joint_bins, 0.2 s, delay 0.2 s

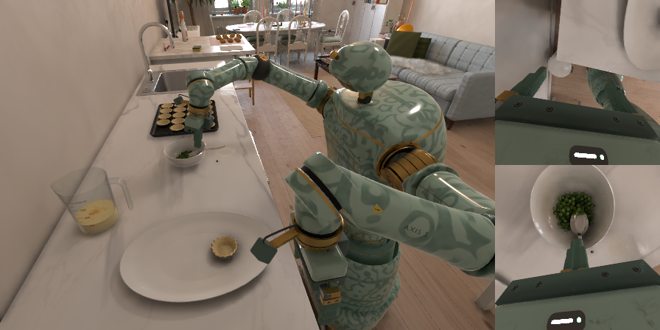R joints 134 18 -112 70 -103 103 40, 645 -135 86, 16 -8 -98, -42 -91 0, 0. L joints 165 72 -128 98 164 -140 77, 449 448 123, -6 0 -100, 0 -100 0, 110. Torso joints 184. Camera 586 690 547, -11 -82 -57, -99 15 -3

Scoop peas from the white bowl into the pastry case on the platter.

133 131 127 147 117 123 153 86 128 128 128 128 128 128 128 255 128
